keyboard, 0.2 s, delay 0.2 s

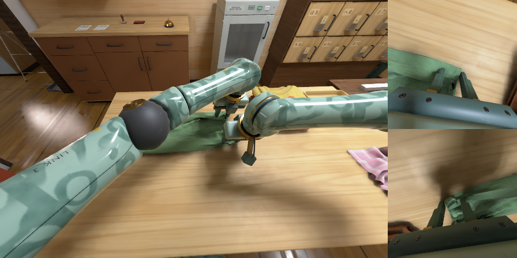R 128 400 289, -12 92 36, -99 -9 -11, 36. L 115 400 415, -8 96 27, 99 5 11, 36. Base. Head 0 50. Camera 417, 0 77 64, 100 0 0

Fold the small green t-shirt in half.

R> a1 r1 x14 L> a2 x14
